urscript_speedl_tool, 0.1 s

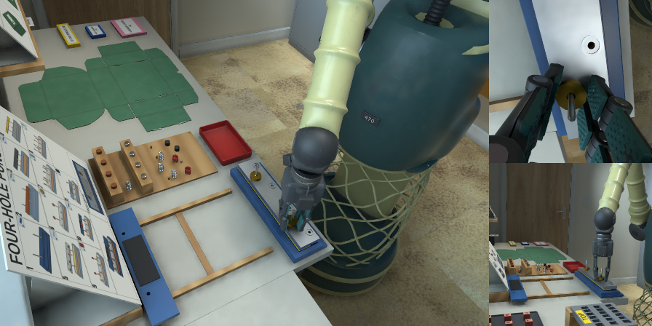R 185 685 519, 1 100 1, 100 -1 3, 27. Base. Camera 756, 8 70 71, 99 -11 0

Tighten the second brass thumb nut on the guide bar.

speedl(in_tool([0.000, 0.000, 0.000, -0.03, -0.01, -0.14]), a=5)
rq_move(218)
set_base([0.000, 0.000, 0.00])
